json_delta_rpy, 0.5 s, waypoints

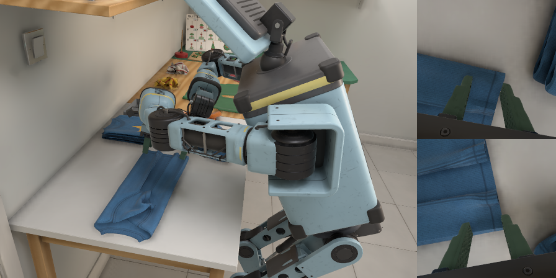R 382 -155 40, 26 -1 -97, -1 -100 0, 41. L 526 -154 41, 17 0 -99, 0 -100 0, 39. Base. Camera 186 875 691, 9 -87 -49, -98 -15 9

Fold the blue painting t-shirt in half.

{"right": {"position": {"x": -4.4, "y": 3.4, "z": -21.1}}, "left": {"position": {"x": 2.0, "y": 2.0, "z": -21.6}}, "base": {"forward": 0.1, "left": 0.0, "turn_left": 0.0}}
